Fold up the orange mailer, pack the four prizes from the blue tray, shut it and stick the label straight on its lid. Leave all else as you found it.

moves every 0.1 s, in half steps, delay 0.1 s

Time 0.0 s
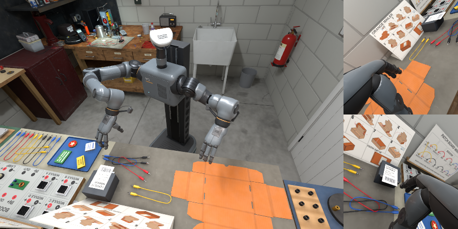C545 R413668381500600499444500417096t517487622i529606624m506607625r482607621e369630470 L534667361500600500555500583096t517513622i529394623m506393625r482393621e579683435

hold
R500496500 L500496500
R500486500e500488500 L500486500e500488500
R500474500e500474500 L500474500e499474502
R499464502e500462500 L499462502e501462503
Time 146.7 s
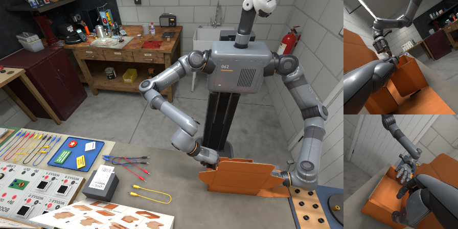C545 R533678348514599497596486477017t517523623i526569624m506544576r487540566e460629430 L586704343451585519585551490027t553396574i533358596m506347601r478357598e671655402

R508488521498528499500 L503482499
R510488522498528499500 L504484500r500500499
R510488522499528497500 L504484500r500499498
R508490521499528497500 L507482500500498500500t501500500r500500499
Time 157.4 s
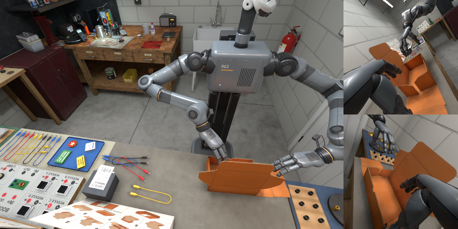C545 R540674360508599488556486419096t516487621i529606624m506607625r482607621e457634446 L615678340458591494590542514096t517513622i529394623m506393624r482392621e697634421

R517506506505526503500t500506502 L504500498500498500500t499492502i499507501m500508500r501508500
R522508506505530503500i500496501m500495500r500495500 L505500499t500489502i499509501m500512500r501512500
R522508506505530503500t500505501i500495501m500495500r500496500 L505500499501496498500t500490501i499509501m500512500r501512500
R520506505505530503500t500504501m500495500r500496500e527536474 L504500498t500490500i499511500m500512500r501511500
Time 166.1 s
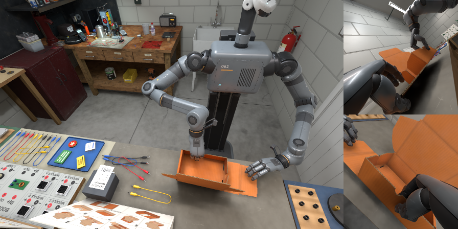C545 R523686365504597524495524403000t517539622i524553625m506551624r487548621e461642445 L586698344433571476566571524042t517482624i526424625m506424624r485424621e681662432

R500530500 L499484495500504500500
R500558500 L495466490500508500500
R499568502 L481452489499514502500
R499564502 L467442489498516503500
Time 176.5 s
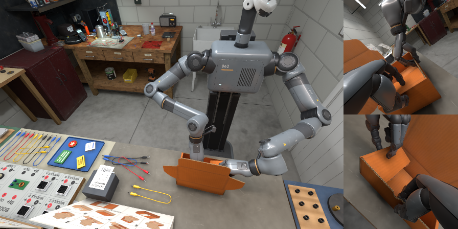C545 R523698364503598522495522403000t517537623i524552624m506549623r488545619e463646447 L551690341472596505595529485018t517478623i526430625m506456574r487460565e658646385

L501508498498500487500t500496500i500501500
L502508497499500490500t501491499i500505499
L502508497499500490500t500489498i499510498m500500498r500500499
R500524507 L502508497499500490500m500500497r500500498
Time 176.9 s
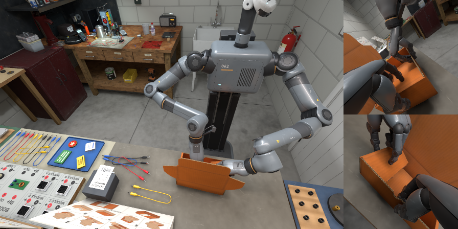C545 R523698364503597522495522403000t517537623i524552624m506549623r488545619e463646447 L551692342483598503597517484024t517480624i526422625m506456575r487460566e656643383

L505508496499500490500t500495499r500500497
L508508495499500490500m500500498
L508510495498500492500
L508510495498500492500
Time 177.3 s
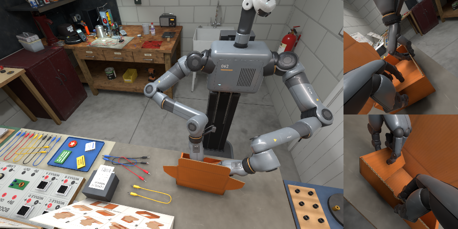C545 R523698364504597522495522403000t517537623i524552624m506549623r488545619e463646447 L552693341489599502598511484015t517472622i526425624m506456572r487460564e655642381

L508508495500500493500
L505506496
L505506496499500497500
hold
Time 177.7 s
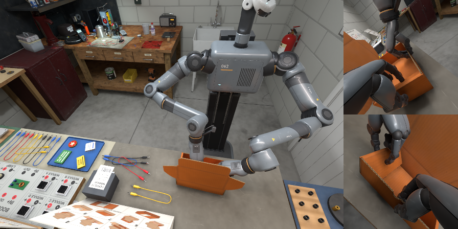C545 R523698364504597522495522403000t517537623i524552624m506549623r488545619e463646447 L553694341494600501599507485015t517471622i526425624m506456572r487460563e654641381

L502504497
hold
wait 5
R499524509
hold
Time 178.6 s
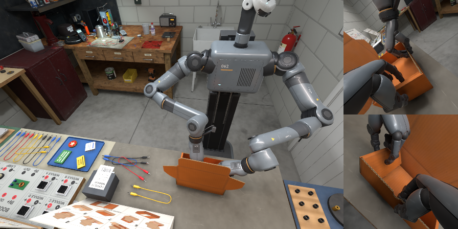C545 R523698364503597522495522403000t517537623i524552624m506549623r488545619e463646447 L553694341494600501599506485014t517471622i526425624m506456572r487460563e654641381

hold
hold
hold
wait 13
R500524507
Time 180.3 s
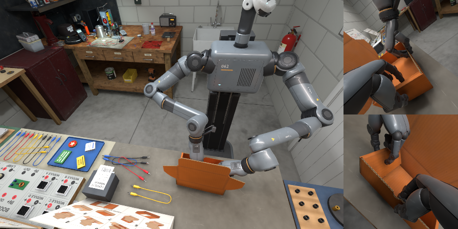C545 R523698364503597522495522403000t517537623i524552624m506549623r488545619e463646447 L553694341494600501599506485014t517471622i526425624m506456572r487460563e654641381

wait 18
R498524508
hold
hold
hold
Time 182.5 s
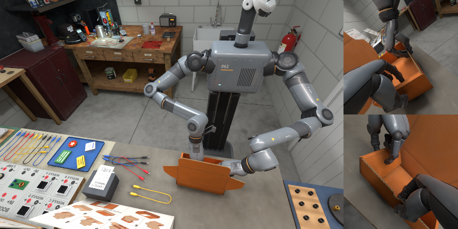C545 R523698364504597522495522403000t517537623i524552624m506549623r488545619e463646447 L553694341494600501599506485014t517471622i526425624m506456572r487460563e654641381

hold
hold
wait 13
L499502497499502490500e493486489
L497502498497504482500
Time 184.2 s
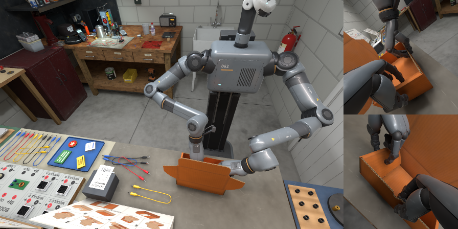C545 R523698364504597522495522403000t517537623i524552624m506549623r488545619e463646447 L553694341494600501599506485014t517471622i526426624m506456572r487460563e654641381

L496502500496504479500
L496502500497502477500t500499500i499506500m500500499
R500524507 L496506500498500473500
R498524508 L494510499495500469500m500500499r500499499
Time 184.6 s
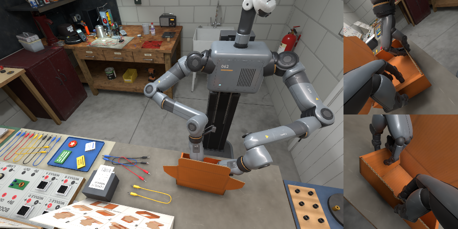C545 R523698364504597522495522403000t517537623i524552624m506549623r488545619e463647447 L552694342508600498598491483013t517471622i526427624m506456571r487460563e649637377

L494514499495502466500t500507501i500501500m500500504r500500503
R500524507 L497514498495500469500t500508502i500498501
R498524508 L495516497495500478500t500507501
L495518497497500489500t500504500i500498500
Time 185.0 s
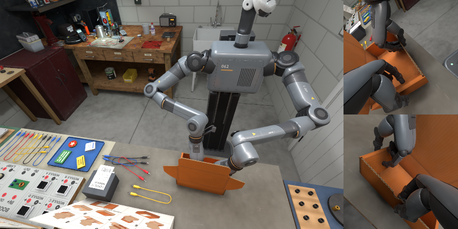C545 R523698364503597522495522403000t517537623i524552624m506549623r488545619e463647447 L552695342531595495594469483016t517475623i526429625m506456574r487460565e640633373

L497518498500500493500i500499500
L497518498500500493500t500502500
L494520499497502493500
L494518499499502495500
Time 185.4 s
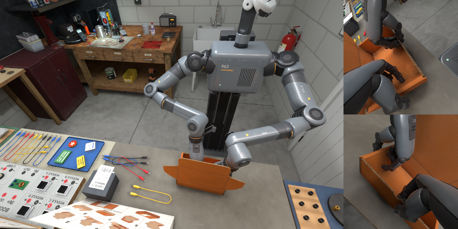C545 R523698364503597522495522403000t517537623i524552624m506549623r488545619e463647447 L551699342538592494591462484022t517479623i526426625m506456575r487460566e635633373

L497512498
L499506497i500501500
hold
Lt500494499i499507499
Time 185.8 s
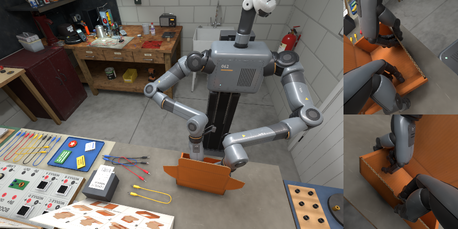C545 R523698365504597522495522403000t517537623i524552624m506549623r488545619e463647447 L551701342540592493590460484023t517481624i526426625m506456575r487460566e633634373

Lt500492499i499508499m500500499r500500499
L502504497t500493499m500500498r500500498
Li499508498m500500497
L502504497t500495499i499509498r500500498
Li499510498m500500498
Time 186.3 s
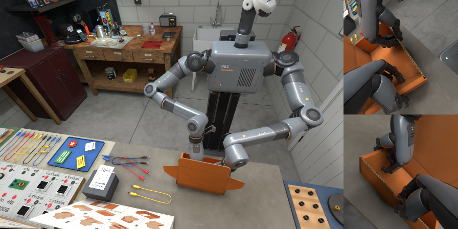C545 R523698365504597522495522403000t517537623i524552624m506549623r488545619e463647447 L551701342539592493590460484018t517476623i526427625m506456573r487460565e634634373

L502504497t501494499i499511498r500500498
L505502496t501494499i499513497m500500499
R499524506 L508502495t501493499i499514497m500500499
L508502495500500500500
L507500497t501493499i499516496m500500499r500499499
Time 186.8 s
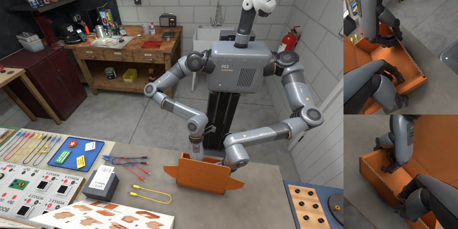C545 R523698364504597522495522403000t517537623i524552624m506549623r488545619e463647447 L551701342539592493590461483015t517474622i526427625m506456571r487460562e634634373

L508500495500500500500t500493499i498517496m500500499
L508500495t500493499i498519495
L508500495500500500500i498520495m500500499r500500499
L508498495t501491498i498522494m500500499
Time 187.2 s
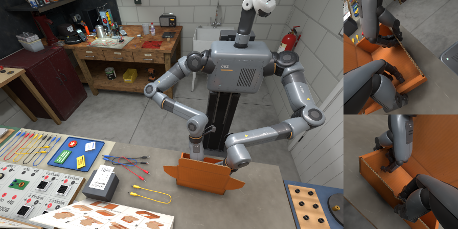C545 R523698365504597522495522403000t517537623i524552624m506549623r488545619e463647447 L552700342537593493591462483012t517470622i526428625m506456570r487459562e636634373

Lt501489497i498522493
R499522506 L506500494t501488497i498521493m500500499r500500499
Lt501487496i498520493m500500499
Lt501485496i498520493
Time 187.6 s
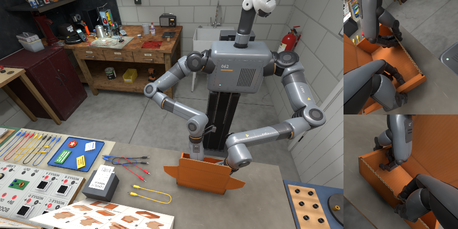C545 R523698365504597522495522403000t517537623i524552624m506549623r488545619e463647447 L552700342536593493591463483006t517468622i525436624m506456569r487458561e637634374

Lt502484495i499519493m500500499r500500499
Lt502483494i498519492m500500499
Lt502480493i499514494
L503502495t502479493i499515494m500500499
L503510495t502479492i498516493m500500498r500501498
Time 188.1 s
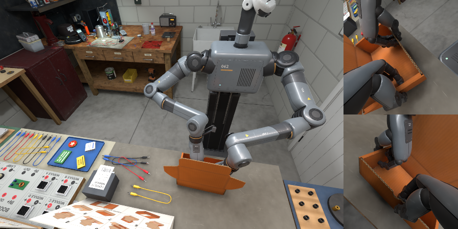C545 R523698365504597522495522403000t517537623i524552624m506549623r488545619e463647447 L552700342537593493591462483000t517466622i524444622m506456567r486457560e636634373

R498524508 L503520495t502480493i499515494r500500498
L503524495t502482494i499513495m500499498
L504526493t502483494i499510496m500499498r500500498
L506528494t502484495i499510496
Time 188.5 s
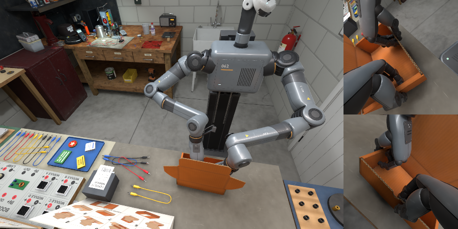C545 R523698365503598522495522403000t517537623i524552624m506549623r488545619e463647447 L552701342536593493591463483000t516466622i524445622m506455565r486456559e636635374

L506530494501498498500t502484495i499509497
Lt502484495i499508497r500501499
L506522494t502488497i500505498
L508506495t501496499i500502499r500500501
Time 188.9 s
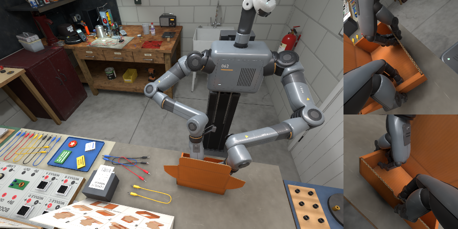C545 R523698365503598522495522403000t517537623i524552624m506549623r488545619e463647447 L552702342536593493592464484000t516468622i524447621m506455564r486456557e636635374

L508492495t500501500i500499500
L506488494i500499500
L503488495t500502500i500499500
L503490495t500503500
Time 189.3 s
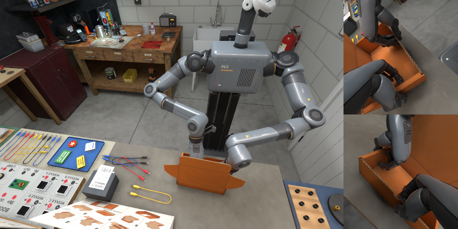C545 R523698365504597522495522403000t517537623i524552624m506549623r488545619e463647447 L552701342537593493591463483004t516469622i525443622m506455564r486455558e637635374

L503488495501498503500t500506500i500496500m500500502r500501500
L506468494503500511500t500506501i501491502m500500503r500502504
R499524506 L510450495504500521500t500505501i501488503m500501506r500501505e547486500
L509460496505500526500m500500507r500501505
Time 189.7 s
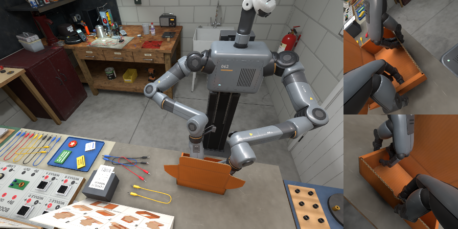C545 R523698365504597522495522403000t517537623i524552624m506549623r488545619e463647447 L553695341532595494593468483013t516474623i525436623m506455566r487457560e639634374

L508484495506500529500i500497501m500500506r500501504
R496524507 L505498496506500529500t501501500m500501504r500502503
L505502496507500527500m500501503r500502503
L508502495507500527500
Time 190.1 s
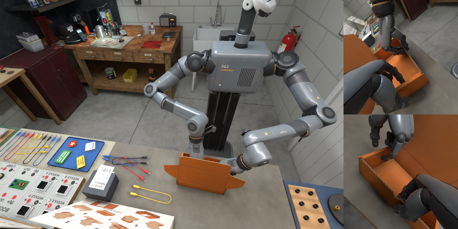C545 R523698365504597522495522403000t517537623i524552624m506549623r488545619e463647447 L555691341511599497598489482017t517476623i526430625m506456574r487459565e650635376

L508502495506500525500
L504514498502500515500
L499528497501500505500
L497528498
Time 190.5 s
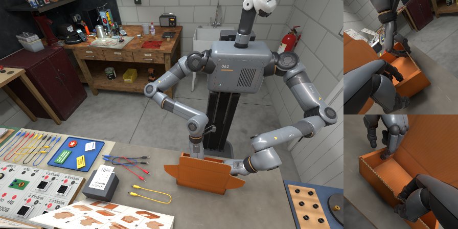C545 R523698365503597522495522403000t517537623i524552624m506549623r488545619e463647447 L556693341496600500598504482017t517477623i526430625m506456575r487460567e655639380

L497522498
L499522497m500500501
L502526497
L502526497m500500503
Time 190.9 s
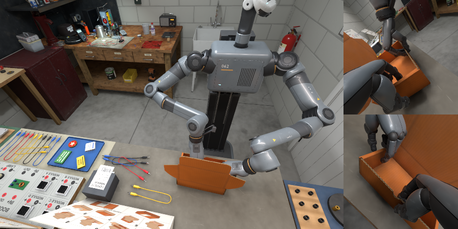C545 R523698365503598522495522403000t517537623i524552624m506549623r488545619e463647447 L555696341495600500598505482017t517477623i526430625m506456572r487460567e655640381

hold
hold
L504494498m500499505
L504462498504498498500
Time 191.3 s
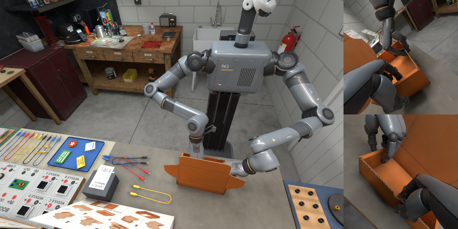C545 R523698365504598522495522403000t517537623i524552624m506549623r488545619e463647447 L555696341495600499598505482017t517477623i526430625m506456572r487460567e655641381

L498424496504500512500m500500503
L502406497505498526500m500501500
R498522508 L528426496503488525500m500500499e558488523
L554452495503478518500e574486536
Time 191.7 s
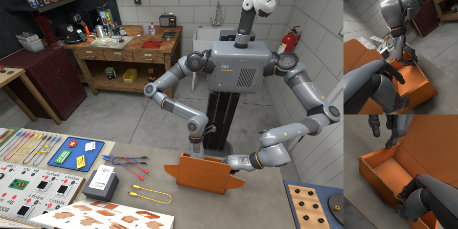C545 R523698365504597522495522403000t517537623i524552624m506549623r488545619e463647447 L556680341483599502597517484017t517477623i526430625m506456576r487460567e659638381

L566464495502474513500m500500499
L568468496502472513500
L565468497502472513500
L560470497503474511500
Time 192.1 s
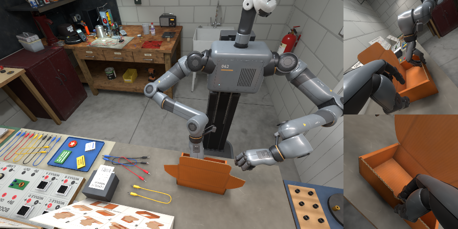C545 R523698365504597522495522403000t517537623i524552624m506549623r488545619e463647447 L570671341473596498596527504017t517477623i526430625m506456575r487460567e676635390

L537482497501484505500
hold
hold
L495502497
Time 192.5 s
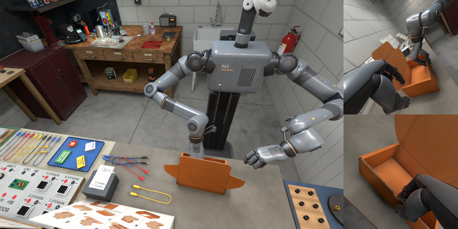C545 R523698365503597522495522403000t517537623i524552624m506549623r488545619e463647447 L577667340469595495594531513017t517477623i526430625m506456575r487460567e684632398

hold
Lt500504501i500494501m500500504r500500501
Lt499515502i502483502m500496520r500501513
Lt500526501i502475501m500475541r500487540
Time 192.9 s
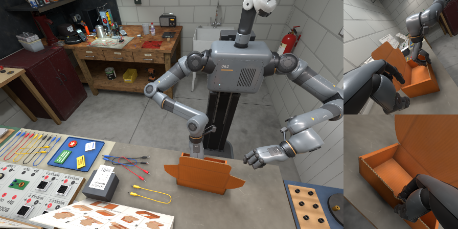C545 R523698365503597522495522403000t517537623i524552624m506549623r488545619e463647447 L576667340470595495594531513020t517479624i526427625m506457577r487460567e684632397

Lt500530498i503471498m500451543r497458552
Lt501523497i502480497m500443528r495433538
Li501489497m500466510r496450515
Lt500505499m500481500r498474501
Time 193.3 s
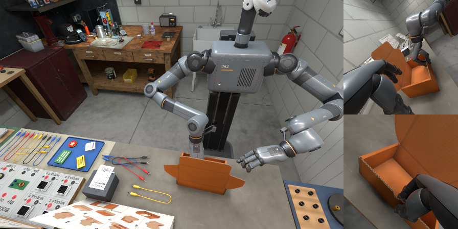C545 R523698365503597522495522403000t517537623i524552624m506549623r488545619e463647447 L576667340470595496594531513093t517510623i529396624m506405625r484410623e684632397

Lm500492499r499490498
hold
L499502497502498501500t500498501i500499500m500499500r500499499
L501500494506488501500t500496501i500502500m500502500r500501500
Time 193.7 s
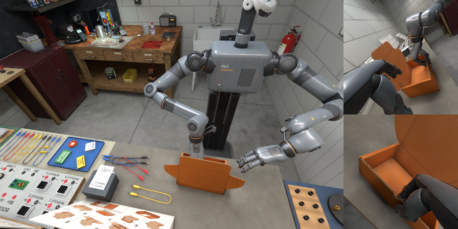C545 R523698365503597522495522403000t517537623i524552624m506549623r488545619e463647447 L576667340470595496594531513096t517513622i529396624m506393625r482394621e684632397

L503498490512476500500t500498501r500502500
L504498489513470498500t500496501i500502501m500502500r500502500
L503496488512468500500i500501500m500502500r500502500
L504496489513468501500t500497501i500503501m500501500r500503500
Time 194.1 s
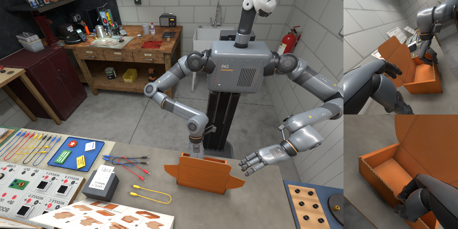C545 R523698365503597522495522403000t517537623i524552624m506549623r488545619e463647447 L577667339470595497590529532096t517509623i529398625m506396625r482396621e685632398

L504496489513468501500t500493502i500506501m500502500r500505500
L504498489512470500500t500498500i500502500m500505500
L503498488512470500500t500498500i500501500m500501500r500504500
L503496488513468501500t499502499i500499499m500502500r500502500
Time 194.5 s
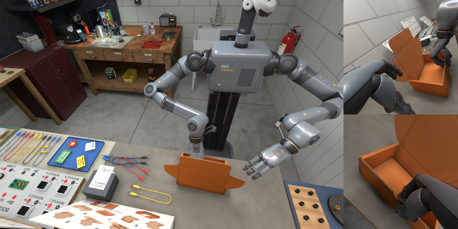C545 R523698365503597522495522403000t517537623i524552624m506549623r488545619e463647447 L579666337470595499580526555086t517504624i528403625m506400625r483401621e686633400

L503496490513468501500t499497499i500503499m500505500r500504500
L503498490514470499500m500505500
L503498488514470499500t500496500i500505500m500505500r500504500
L504498486513470498500i500502500m500501500
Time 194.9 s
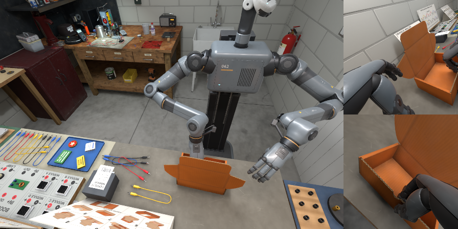C545 R523698365503597522495522403000t517537623i524552624m506549623r488545619e463647447 L580665335469595502566520572081t517502624i528405624m506403625r483405621e685636401

L504498489512470500500t500493501i500506501m500503500r500504500
L504496489512470500500t500496500i500503500m500505500
L503498490514468499500t500496500i500503500m500501500r500504500
L503498490514468499500t500501500m500502500r500502500
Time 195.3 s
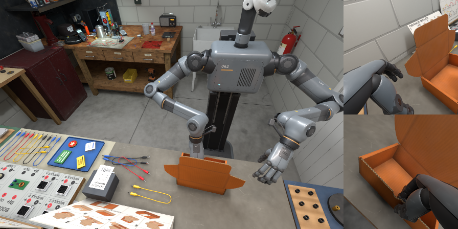C545 R523698365503597522495522403000t517537623i524552624m506549623r488545619e463647447 L581664333468595504545511589071t517496624i527410625m506408625r483409621e683639401

L504498489512470500500t500497500i500504500m500505500r500504500
L503496488512470500500m500505500
L503496488513472501500i500505500m500505500r500504500
L497496482509480512500t500497500m500504500r500503500
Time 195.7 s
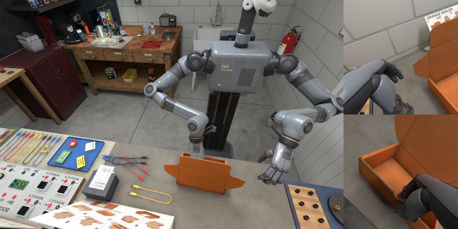C545 R523698365503597522495522403000t517537623i524552624m506549623r488545619e463647447 L582663331466594506522502597064t517494624i527414625m506412625r484413621e680641399

L494496475506490525500t500497500i500504500m500505500r500504500
L492498474505496531500t500497500m500504500e504514516
L490496473504496533500t500497500i500504500m500505500r500504500
L491496472504494533500t500497500
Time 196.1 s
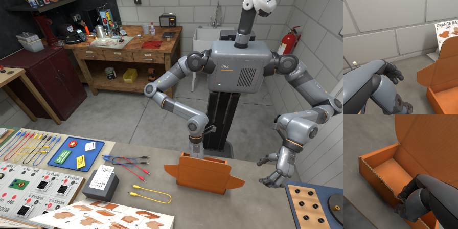C545 R523698365503597522495522403000t517537623i524552624m506549623r488545619e463647447 L581661327449586507515501599057t517491624i527418625m506417625r484417621e679644400

L490498473505494531500t500497500i500504500m500504500r500504500
L490496473504494533500t500496500
L491496472504494533500t500496500i500504500m500504500r500504500
L490498473504494533500t500496500
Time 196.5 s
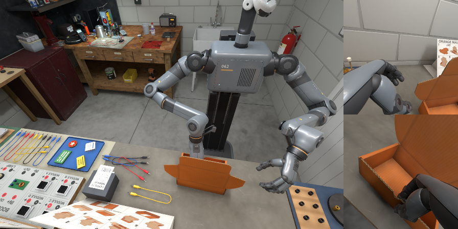C545 R523698365503597522495522403000t517537623i524552624m506549623r488545619e463647447 L579660322432573507511501599050t517488624i526422625m506421625r485421621e678649403

L489498475503494530500t500500499i500501500m500501500
L493500484503496518500t500495500i500503500m500501500
L498500492t500498500i500501500
Lt500495500i500503500m500502500
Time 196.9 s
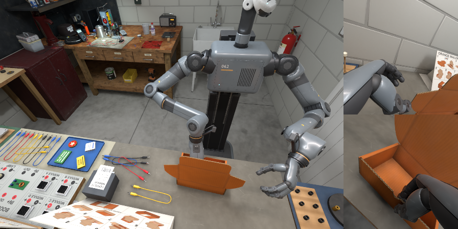C545 R523698365503597522495522403000t517537623i524552624m506549623r488545619e463647447 L577659317418557506507500600042t517483624i526425625m506424625r485423621e676653406

Lt499500500i500499500m500500499
Lm500499500
Lt500501500m500499500
L498504496
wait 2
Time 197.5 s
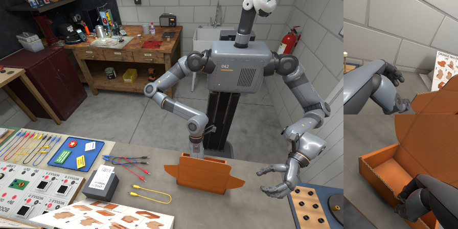C545 R523698365503597522495522403000t517537623i524552624m506549623r488545619e463647447 L577659317418557506507500600041t517482624i526425625m506424624r485423621e675654406

hold
L474510501500498500500t500499500r500504500
L450518502t500492499i500504500m500502500r500505500
L440526506500498500500t500498500i500502500r500502500
